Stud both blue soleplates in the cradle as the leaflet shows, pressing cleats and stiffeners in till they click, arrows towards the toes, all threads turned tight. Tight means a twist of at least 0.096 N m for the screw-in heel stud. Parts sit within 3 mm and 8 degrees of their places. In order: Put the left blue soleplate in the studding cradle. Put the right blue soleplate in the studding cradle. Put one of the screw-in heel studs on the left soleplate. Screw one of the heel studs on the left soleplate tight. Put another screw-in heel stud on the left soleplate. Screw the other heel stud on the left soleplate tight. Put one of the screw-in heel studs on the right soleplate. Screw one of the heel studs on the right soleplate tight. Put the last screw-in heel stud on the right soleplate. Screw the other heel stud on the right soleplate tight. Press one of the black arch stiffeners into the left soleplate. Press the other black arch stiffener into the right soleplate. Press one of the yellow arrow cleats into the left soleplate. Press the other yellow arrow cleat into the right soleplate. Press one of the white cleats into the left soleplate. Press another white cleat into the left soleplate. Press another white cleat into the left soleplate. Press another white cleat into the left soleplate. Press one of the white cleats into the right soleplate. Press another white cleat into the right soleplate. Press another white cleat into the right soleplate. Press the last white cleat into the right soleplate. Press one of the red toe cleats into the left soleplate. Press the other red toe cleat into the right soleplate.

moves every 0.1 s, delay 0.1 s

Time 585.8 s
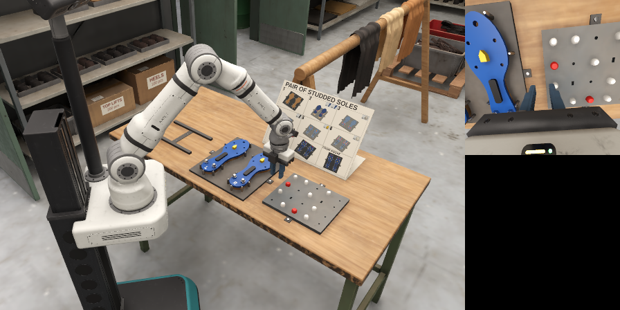C536 R544742543500600501575500434027e479618525

R505513487
R502509495
R500505500
hold
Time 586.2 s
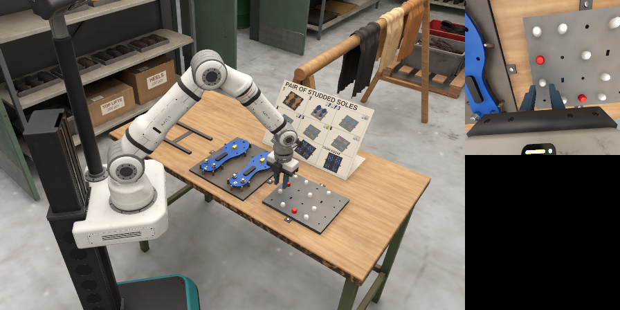C536 R546747536500600500575500434027e483621523

hold
hold
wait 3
R500506499
R500512499
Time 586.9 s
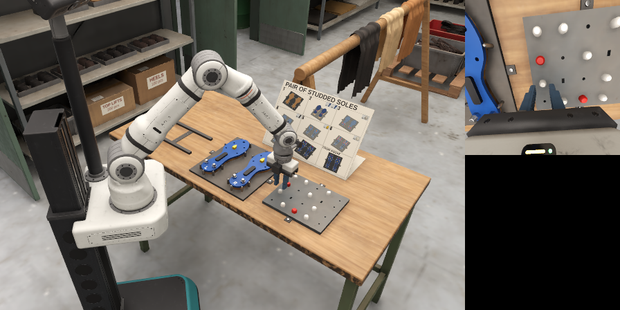C536 R546748537500600500575500434027e483621523

R500516500
R500515500
R500511500
R500507500
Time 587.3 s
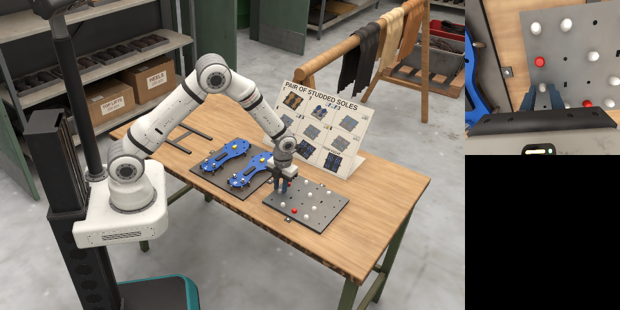C536 R546754536500600500575500434027e486624524

R500504500
hold
hold
R500499500500500500473
hold
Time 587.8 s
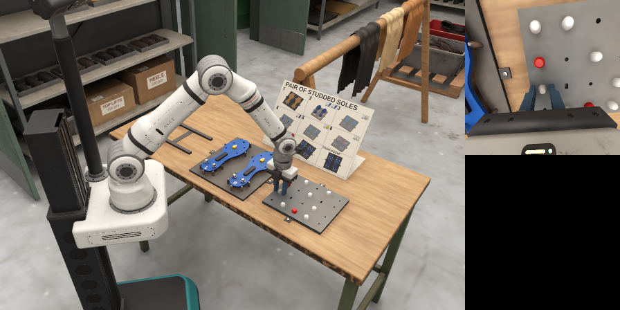C536 R546755536500600500575500434027e486625524

hold
hold
hold
hold
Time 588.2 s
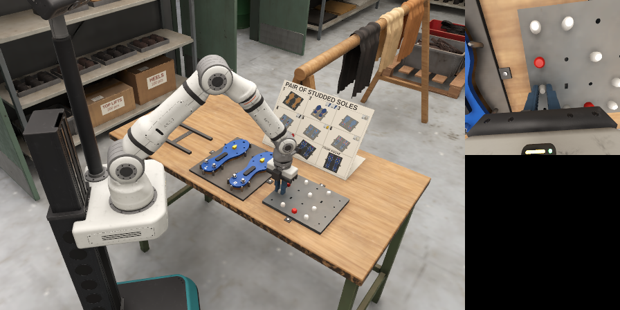C536 R546754536500600500575500434015e486625524

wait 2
R500496500
R499490500
R499480500
R497472503
R489466513
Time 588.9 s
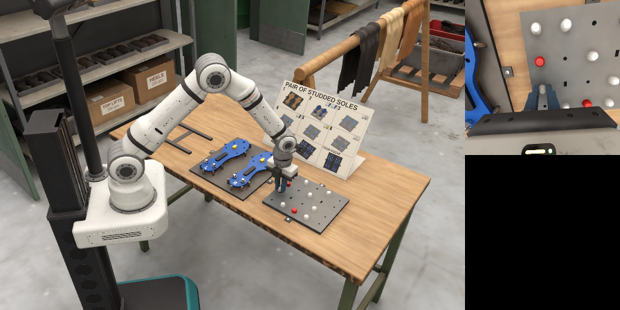C536 R546749537500600500575500434015e483621523

R479466526
R467476541
R460488551
R455497556
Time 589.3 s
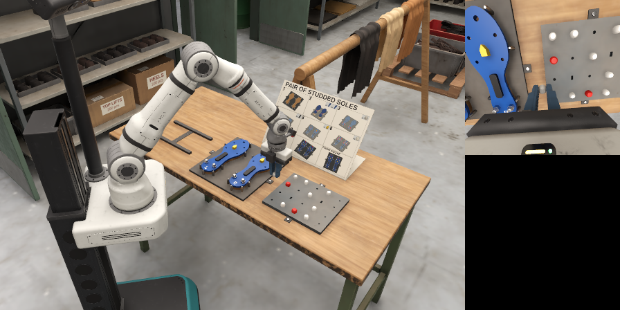C536 R536738549500600499575499434015e472613529

R454498558
R454497558
R454497558501500501500
R455498558
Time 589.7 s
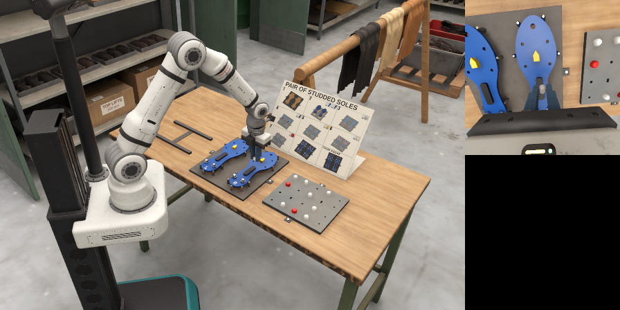C536 R521737569501600499575499434015e465611537

R455498557
R458498553
R463499547
R471502537
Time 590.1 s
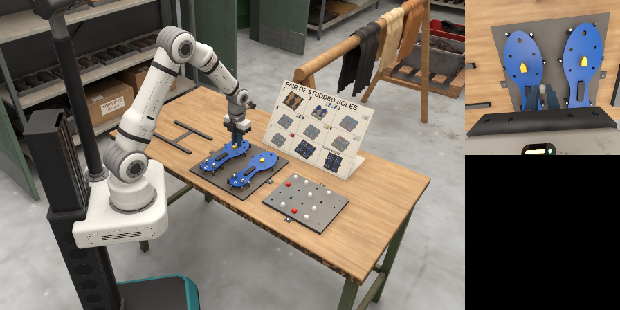C536 R502736594500600499575499434015e454610550

R478505528
R487507517
R494508508
hold
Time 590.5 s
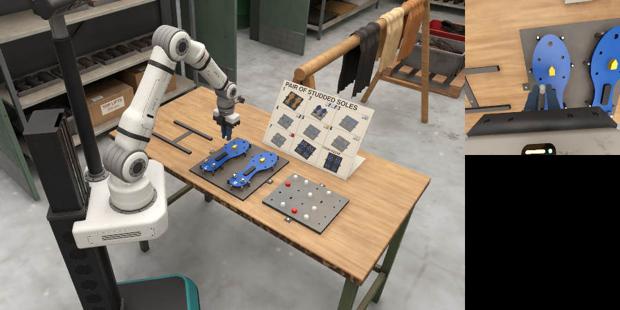C536 R494738604500600499575500434015e452612555

hold
hold
hold
R500500500
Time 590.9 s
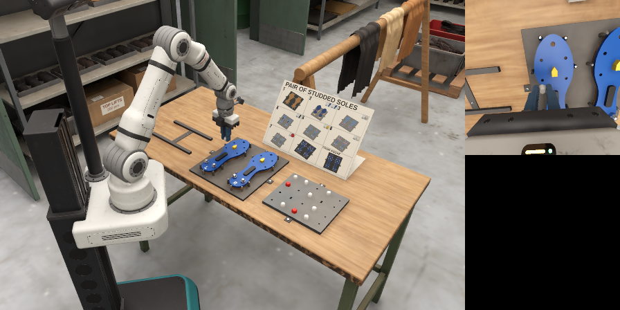C536 R494739604500600500575500434015e453612555

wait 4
R500507500
R500513500
R500517500
R500516500
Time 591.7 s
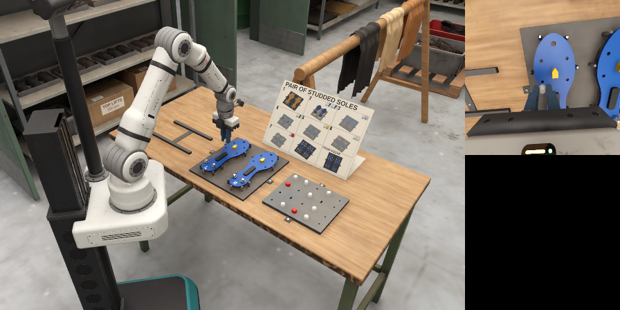C536 R494743604500600500575500434015e454615557

R500514500
R500511500
R500509500
R499507500
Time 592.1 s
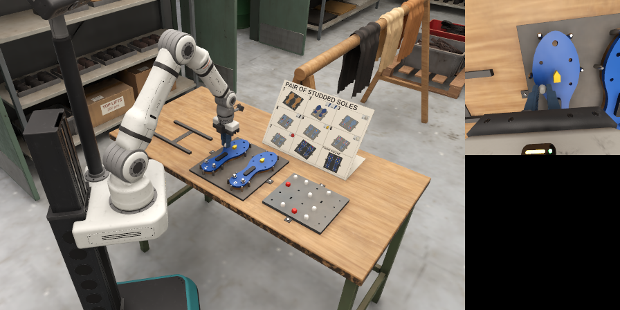C536 R494748604500600500575500434015e456617559

R499507499
R500507500
R500507500
R500510500
